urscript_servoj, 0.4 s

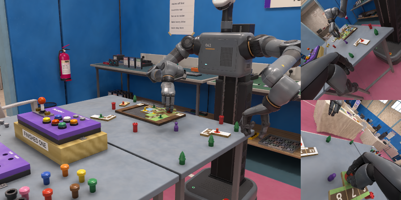R joints 25 44 -44 126 31 -71 30, 509 -61 114, 4 0 -100, 82 57 3, 0, tips 16 42 122, 25 58 125, 6 49 121, -14 43 56. L joints 70 64 -78 51 136 -86 -104, 592 397 120, 0 -1 -100, 17 99 -1, 34, tips 17 -21 123, 26 -72 125, 6 -72 125, -13 -40 66. Torso joints 644. Base. Camera 1618 741 511, -74 -62 -25, -64 77 0
servoj([0.4406, 0.7744, -0.7692, 2.1994, 0.5393, -1.2306, 0.5312]) # right
rq_move(255) # right
set_thumb([0.016, 0.042, 0.122]) # right
set_index([0.025, 0.058, 0.125]) # right
set_middle([0.006, 0.049, 0.121]) # right
set_ring([-0.014, 0.043, 0.056]) # right
servoj([1.2235, 1.1227, -1.3630, 0.8984, 2.3711, -1.5073, -1.8195]) # left
rq_move(163) # left
set_thumb([0.017, -0.021, 0.123]) # left
set_index([0.026, -0.072, 0.125]) # left
set_middle([0.006, -0.072, 0.125]) # left
set_ring([-0.013, -0.040, 0.066]) # left
set_torso([0.644])
set_base([0.000, 0.000, 0.0000])

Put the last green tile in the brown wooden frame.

servoj([0.3967, 0.9790, -0.6619, 2.2451, 0.9133, -1.0765, 0.1371]) # right
set_thumb([0.020, 0.063, 0.112]) # right
set_index([0.023, 0.039, 0.117]) # right
set_middle([0.006, 0.048, 0.121]) # right
set_ring([-0.013, 0.043, 0.056]) # right
servoj([1.2236, 1.1222, -1.3631, 0.8975, 2.3705, -1.5073, -1.8199]) # left
rq_move(162) # left
set_thumb([0.016, -0.021, 0.123]) # left
set_base([0.000, 0.000, 0.0003])
